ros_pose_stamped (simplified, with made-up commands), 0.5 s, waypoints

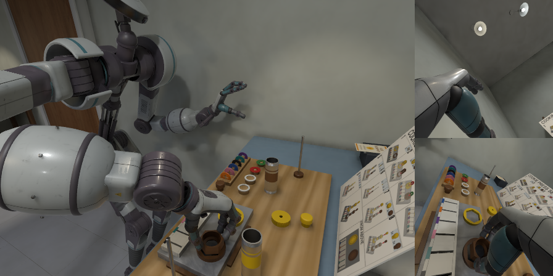R 650 -317 85, -1 0 -100, 49 87 -1, 49, tips 22 22 153, 33 91 154, 9 91 154. L 477 313 249, 100 -1 -2, -2 9 -100, 119, tips 21 14 152, 30 -130 154, 6 -130 154. Base. Camera 876 -690 543, -47 79 -40, 87 49 -5
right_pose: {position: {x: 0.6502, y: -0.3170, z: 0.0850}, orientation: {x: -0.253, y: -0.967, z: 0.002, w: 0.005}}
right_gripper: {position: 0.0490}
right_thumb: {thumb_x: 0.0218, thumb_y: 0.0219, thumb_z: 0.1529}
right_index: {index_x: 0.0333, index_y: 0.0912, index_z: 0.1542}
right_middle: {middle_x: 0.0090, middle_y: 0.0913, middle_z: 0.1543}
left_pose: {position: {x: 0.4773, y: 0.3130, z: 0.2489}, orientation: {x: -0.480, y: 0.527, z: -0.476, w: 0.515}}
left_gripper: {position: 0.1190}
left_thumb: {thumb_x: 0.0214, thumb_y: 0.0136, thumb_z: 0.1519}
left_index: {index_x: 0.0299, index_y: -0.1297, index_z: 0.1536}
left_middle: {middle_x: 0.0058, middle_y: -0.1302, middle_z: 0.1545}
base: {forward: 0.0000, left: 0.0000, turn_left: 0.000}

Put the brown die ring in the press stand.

right_pose: {position: {x: 0.6468, y: -0.3159, z: 0.0817}, orientation: {x: -0.258, y: -0.966, z: 0.005, w: 0.001}}
right_gripper: {position: 0.0341}
right_thumb: {thumb_x: 0.0226, thumb_y: 0.0367, thumb_z: 0.1505}
right_index: {index_x: 0.0326, index_y: 0.0840, index_z: 0.1529}
right_middle: {middle_x: 0.0087, middle_y: 0.0840, middle_z: 0.1525}
left_pose: {position: {x: 0.4770, y: 0.3130, z: 0.2489}, orientation: {x: -0.480, y: 0.527, z: -0.476, w: 0.515}}
left_thumb: {thumb_x: 0.0214, thumb_y: 0.0135, thumb_z: 0.1519}
left_index: {index_x: 0.0299, index_y: -0.1296, index_z: 0.1536}
left_middle: {middle_x: 0.0058, middle_y: -0.1301, middle_z: 0.1545}
base: {forward: -0.0001, left: 0.0000, turn_left: 0.000}
